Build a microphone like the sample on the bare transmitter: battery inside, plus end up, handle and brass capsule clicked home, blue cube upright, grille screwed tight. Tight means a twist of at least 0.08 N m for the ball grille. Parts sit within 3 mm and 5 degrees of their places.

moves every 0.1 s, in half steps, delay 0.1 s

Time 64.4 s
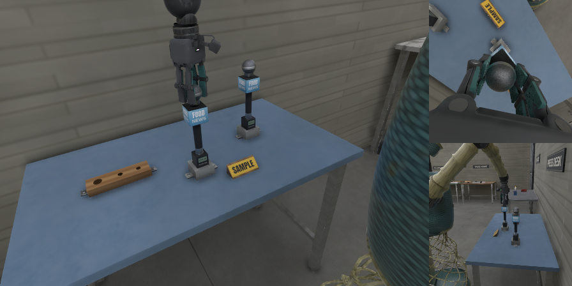C531 R481561418500600500441500419046e581442445

R498502499500608500500e481454429
R498502499500608500500
R498502499500606500500e479460420
R498502499500606500500
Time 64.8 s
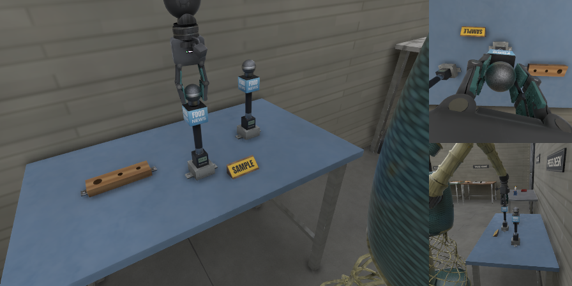C531 R481561418500600499401500487046e577432430

R497502500502606501500e474468413
R497502500503606500500
R499502502500606500500e469476409
R500502500502606501500e471480410
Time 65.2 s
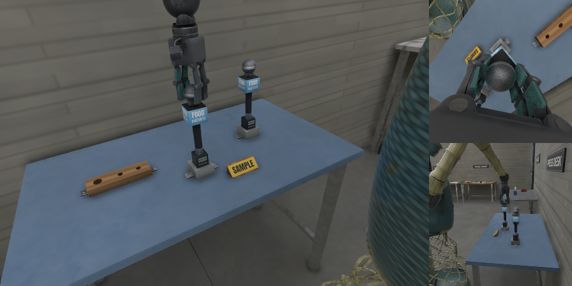C531 R481561418500600500421500561046e571425412

R500502500502608501500
R499502502502606501500e468492408
R500502500502606501500
R500502500503600500500e467502409
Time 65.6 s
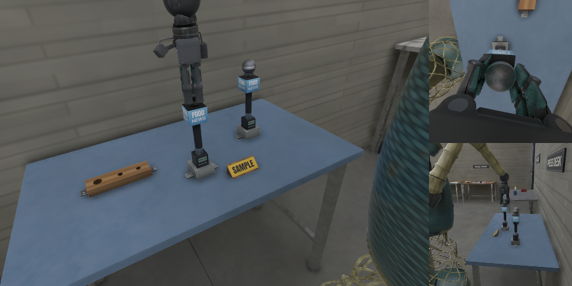C531 R481561418500600499489501599046e565422393

R500502500503566500500
R500502500501526498500
hold
hold
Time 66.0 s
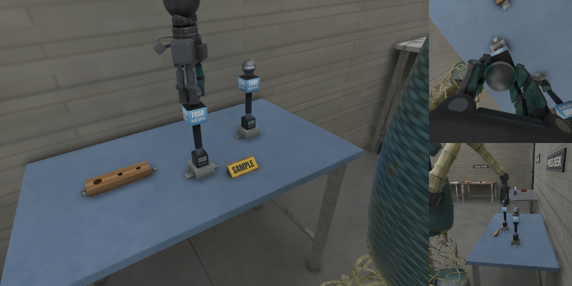C531 R481561418500600500529500596046e561422381

R500502500
R500502500501498498512
hold
hold
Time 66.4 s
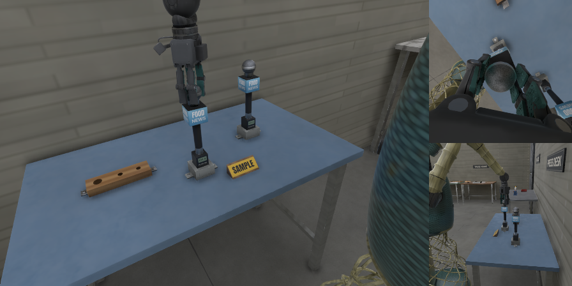C531 R481562418500600500529500596056e561422381

hold
R500500500502494501500
R500500500500458500500
R500500497500418500500
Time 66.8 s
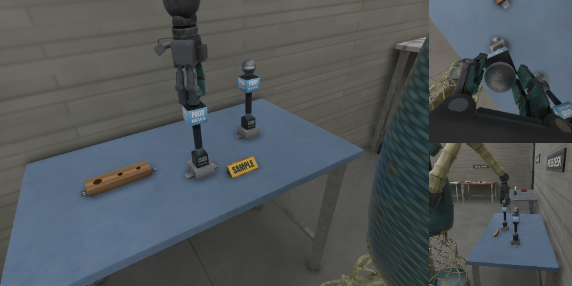C531 R481562418500600501523499597058e560422380

R498500499498396499500e532500589
R501500498498392499500
R500498500500394500500e532510595
R500500497500392500500
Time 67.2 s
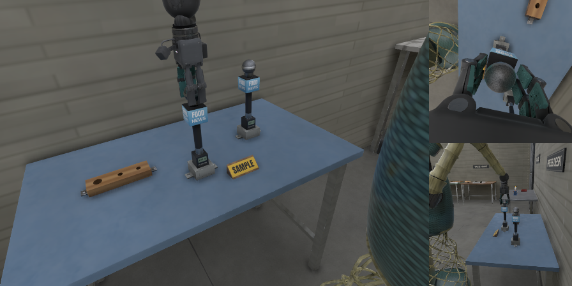C531 R481562418500600500450500586058e566422397

R500500497500392500500e528522594
R501500498498392499500
R501500498498394499500e528534591
R500500500500392500500
